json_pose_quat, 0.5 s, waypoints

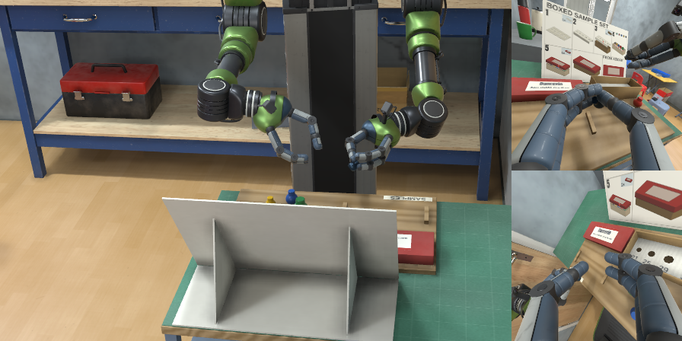R 477 -81 185, 48 66 -57, 44 -75 -49, 23, tips 0 -20 145, 12 20 147, -12 20 147. L 431 28 131, 84 -54 -12, -52 -84 16, 0, tips 0 9 144, 12 -1 143, -12 -10 148. Base. Camera 2076 -109 1074, -86 -5 -50, -2 100 -7
{"right": {"position": [0.477, -0.081, 0.185], "rotation": [0.328, -0.877, -0.130, -0.325], "gripper": 0.023, "thumb": [0.000, -0.020, 0.145], "index": [0.012, 0.020, 0.147], "middle": [-0.012, 0.020, 0.147]}, "left": {"position": [0.431, 0.028, 0.131], "rotation": [0.237, 0.732, -0.153, 0.621], "gripper": 0.000, "thumb": [0.000, 0.009, 0.144], "index": [0.012, -0.001, 0.143], "middle": [-0.012, -0.010, 0.148]}, "base": [0.000, 0.000, 0.000]}

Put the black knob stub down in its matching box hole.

{"right": {"position": [0.473, -0.079, 0.187], "rotation": [0.460, -0.839, 0.269, -0.112], "thumb": [0.000, -0.021, 0.145]}, "left": {"position": [0.432, 0.019, 0.148], "rotation": [0.321, 0.671, -0.072, 0.665], "thumb": [0.000, 0.001, 0.141], "index": [0.012, 0.002, 0.142], "middle": [-0.012, 0.006, 0.141]}}
